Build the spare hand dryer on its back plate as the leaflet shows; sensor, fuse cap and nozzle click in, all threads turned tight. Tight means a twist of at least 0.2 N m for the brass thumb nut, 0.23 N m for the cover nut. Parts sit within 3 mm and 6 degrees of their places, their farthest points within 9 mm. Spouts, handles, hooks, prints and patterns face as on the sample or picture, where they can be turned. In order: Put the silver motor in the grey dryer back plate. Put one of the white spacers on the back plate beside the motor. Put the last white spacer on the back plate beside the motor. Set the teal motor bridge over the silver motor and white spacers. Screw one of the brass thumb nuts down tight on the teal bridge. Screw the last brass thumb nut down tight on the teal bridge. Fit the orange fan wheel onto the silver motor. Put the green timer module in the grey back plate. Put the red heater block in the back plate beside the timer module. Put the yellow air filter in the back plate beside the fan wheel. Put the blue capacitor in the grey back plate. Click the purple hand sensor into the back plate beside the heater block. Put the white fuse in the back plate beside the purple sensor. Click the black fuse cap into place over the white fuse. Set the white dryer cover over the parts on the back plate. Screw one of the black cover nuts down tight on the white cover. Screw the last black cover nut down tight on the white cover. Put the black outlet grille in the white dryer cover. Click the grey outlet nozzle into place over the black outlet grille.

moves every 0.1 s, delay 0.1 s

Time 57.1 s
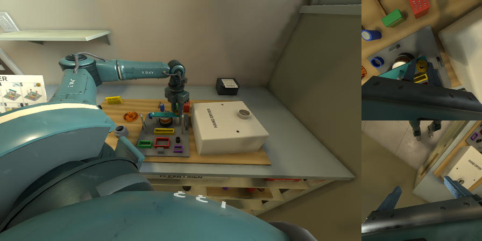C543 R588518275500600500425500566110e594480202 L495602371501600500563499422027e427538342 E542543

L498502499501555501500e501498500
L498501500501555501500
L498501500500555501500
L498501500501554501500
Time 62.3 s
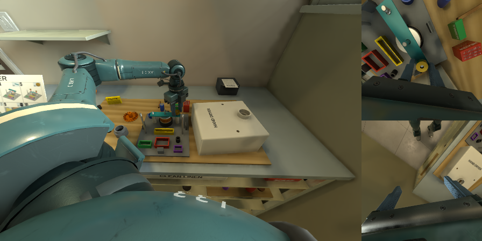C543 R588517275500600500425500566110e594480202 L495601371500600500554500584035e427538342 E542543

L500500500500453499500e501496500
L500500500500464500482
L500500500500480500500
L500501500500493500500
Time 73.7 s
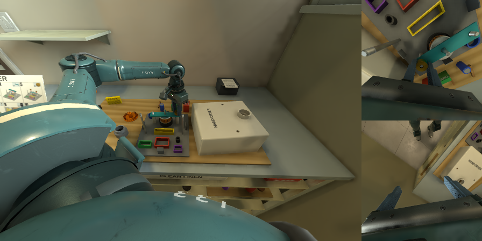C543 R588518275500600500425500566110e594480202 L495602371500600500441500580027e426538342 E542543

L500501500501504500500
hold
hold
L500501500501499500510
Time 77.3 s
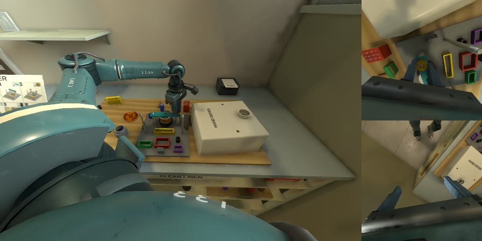C543 R588518275500600500425500566110e594480202 L495602371500600500441500419027e426538342 E542543

L500500499501553501500
L500500499500553500500
L500500499500554500500e501497500
L499500499500550500500
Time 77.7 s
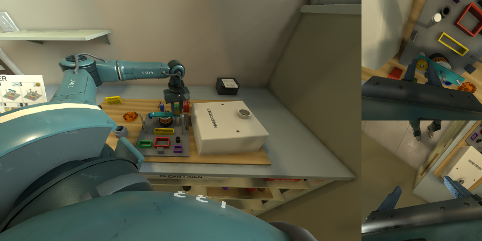C543 R588518275500600500425500566110e594480202 L495602371500600500400500492028e426538342 E542543

L499500499500543501500
L499500499500530501500
hold
L499500500500505500500
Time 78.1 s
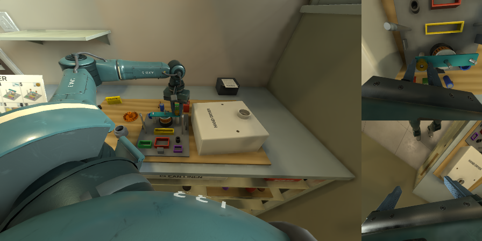C543 R588518275500600500425500566110e594480202 L495602371500600500406500533027e427538342 E542543

hold
hold
hold
L499500500500508500500
L499500500500515500500
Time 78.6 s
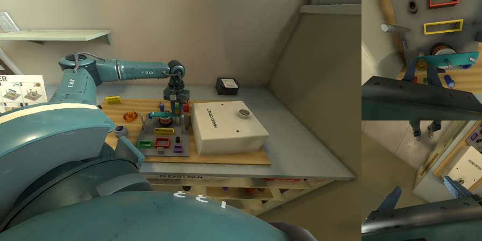C543 R588518275500600500425500566110e594480202 L495602371500600500406500535027e426538342 E542543

L499500500500519500500
L499500500500519500500
L499500500500513501500
L499500500
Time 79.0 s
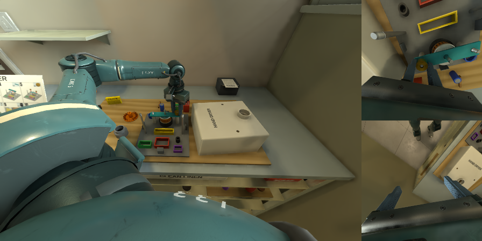C543 R588518275500600500425500566110e594480202 L495602371501600500417501555028e426538342 E542543

hold
hold
L499500500501502500510
hold
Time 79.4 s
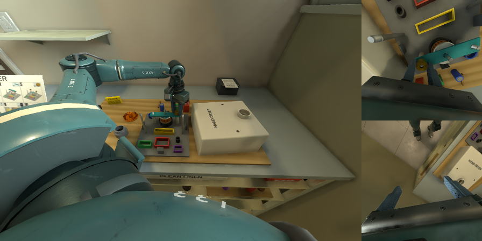C543 R588518275500600500425500566110e594480202 L495602371500600500418500557028e426538342 E542543

hold
hold
L501495500
L500487500
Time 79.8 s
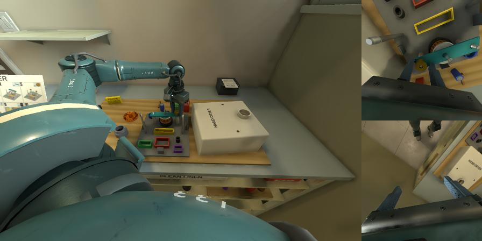C543 R588518275500600500425500566110e594480202 L495602371500600500418500558038e426538341 E542543

L500479500
L500475500
L500479500
hold
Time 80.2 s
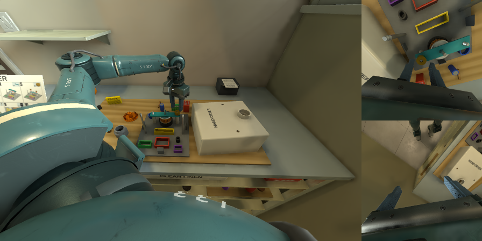C543 R588518275500600500425500566110e594480202 L495592371500600501418500558038e426536341 E542543

L500498500
hold
hold
B498502505
B495507520
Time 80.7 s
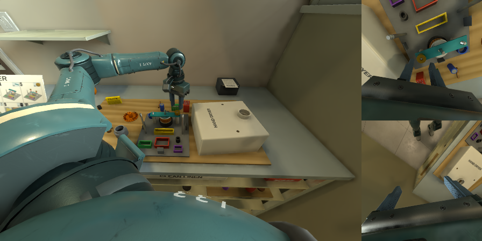C543 R588518275499600500425500566110e593480202 L495591371500600501418500558038e426536341 E542543

B491513538
B489518550
B488519552
B490515543
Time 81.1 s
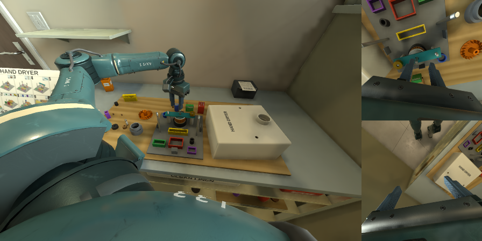C543 R588518275500600500425500566110e594480202 L495592371500600500418500558038e426536341 E542543

B494508524
hold
hold
hold
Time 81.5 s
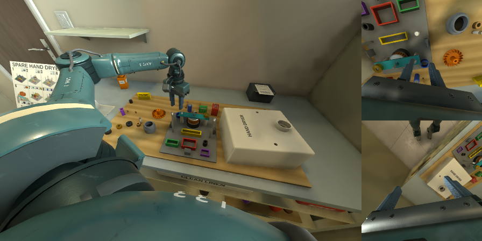C543 R588518275500600500425500566110e593480202 L495591371500600501418500558038e426536341 E542543

hold
hold
hold
hold
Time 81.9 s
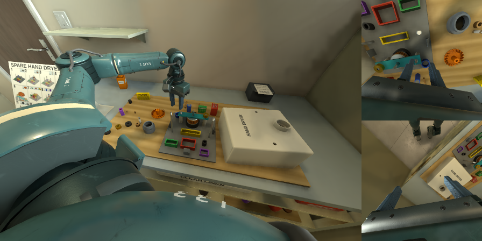C543 R588518275500600500425500566110e594480202 L495591371500600501418500558038e426536341 E542543

L494498499500495500507
L486497499500490500500
L478499498500486500500
L473503497500483500500
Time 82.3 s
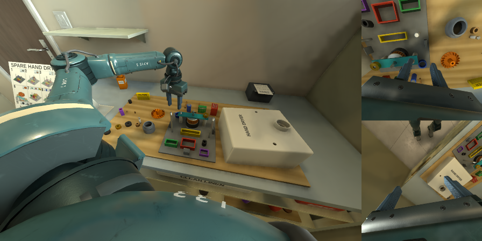C543 R588518275500600500425500566110e594480202 L490591370500600500412500547045e422537339 E542543

L470505498500481500500
L470506498500480500500
L470507497500480500500
L471508497500481500500
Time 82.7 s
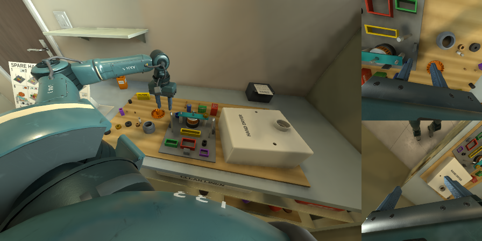C543 R588518275500600500425500566110e594480202 L479593369500600501403500524045e414539334 E542543

L471508497500481500500
L471508497500481500500
L470508497500480500500
L471508498500480500500
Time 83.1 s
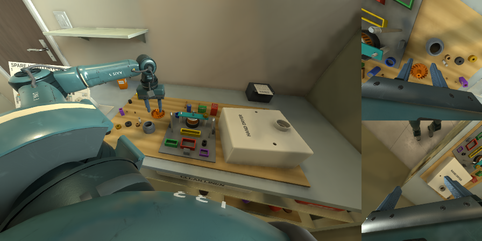C543 R588518275500600500425500566110e594480202 L465597368500600501400500492045e404543324 E542543

L471508498500481500500
L471508497500481500500
L470508497500481500500e486509479
L470508497500481500500
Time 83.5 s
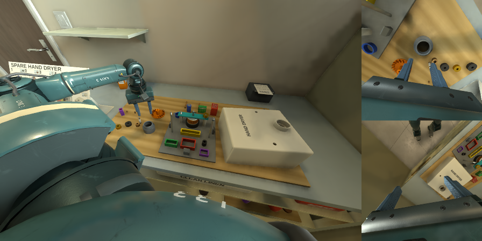C543 R588518275500600500425500566110e594480202 L452600366500600501407500464045e397545315 E542543

L471508497499481500500
L471508497499480501500
L471507498500480501500
L471508497501481500500
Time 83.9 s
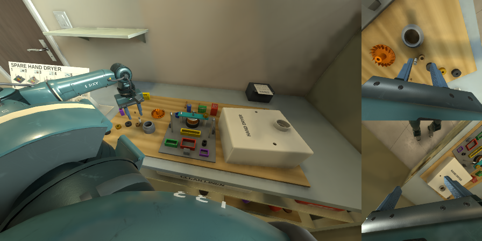C543 R588518275500600500425500566110e594480202 L440604365499600500421499438045e393547307 E542543

L471508497500481500500
L471508497500481500500
L471508498500481500500e494505484
L471509497500481500500e494506483
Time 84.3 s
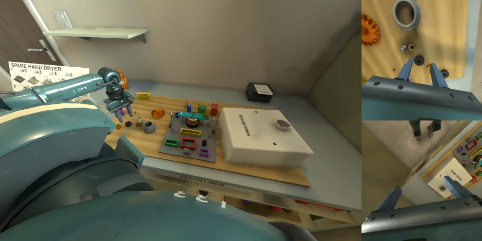C543 R588518275500600500425500566110e594480202 L428607364500600500441500419045e389549300 E542543

L473509497500482500500e495504485
L476509497500483500500e496503487
L482508498500487500500e498503492
L487507499500491500500
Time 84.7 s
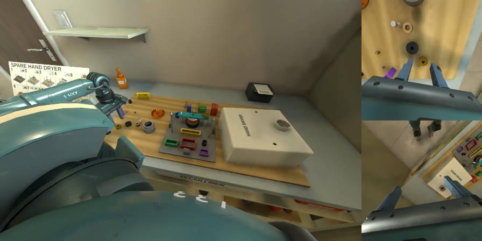C543 R588518275500600500425500566110e594480202 L418611362500600500463500407045e388550294 E542543

L493507500500495501500
L497507500500497501500
L499505500
hold
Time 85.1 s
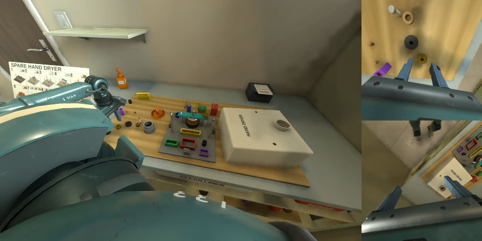C543 R588518275500600500425500566110e594480202 L416614362499600500468499405045e388551294 E542543

L500500500
hold
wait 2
L503507499500502500500
L505514498500503500500
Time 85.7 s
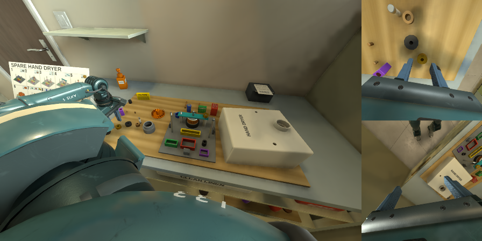C543 R588518275500600500425500566110e594480202 L416614362499600500467500405045e388550294 E542543

L503516499
L501513500500501500477
L500508500
hold
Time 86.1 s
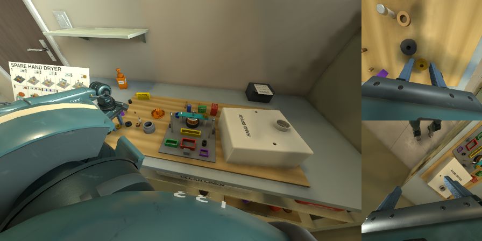C543 R588518275500600500425500566110e594480202 L417620362499600500465499406031e388550295 E542543

hold
L500500500
hold
L500500500500500500494
L500499500
L502490500500496500500e500505498
L506479500500492499500e500502499
